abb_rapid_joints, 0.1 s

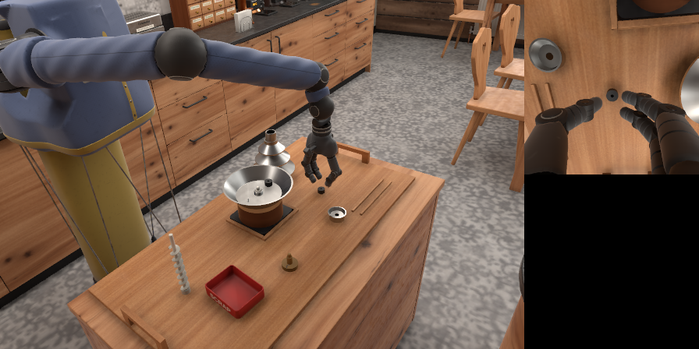R joints 97 -8 -118 67 -65 17 3, 828 228 74, 1 0 -100, -96 28 -1, 30, tips 0 -27 176, 15 26 178, -15 25 178. Torso joints 716. Base. Camera 1296 -821 863, -47 69 -55, 85 51 -8
MoveAbsJ [97.1,-8.1,-118.4,67.1,-64.8,16.8,3.4], vmax, fine, tool0;
g_MoveTo 30.2;
Set_thumb [0.0,-27.0,176.4];
Set_index [15.2,25.8,177.7];
Set_middle [-15.2,25.5,178.4];
Set_torso [715.8];
Set_base [0.0,0.0,0.0];

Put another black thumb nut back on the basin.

MoveAbsJ [96.6,-8.0,-118.6,67.1,-64.6,16.5,3.4], vmax, fine, tool0;
g_MoveTo 30.4;
Set_thumb [0.0,-26.5,176.5];
Set_index [15.2,25.0,177.6];
Set_middle [-15.2,24.9,178.4];
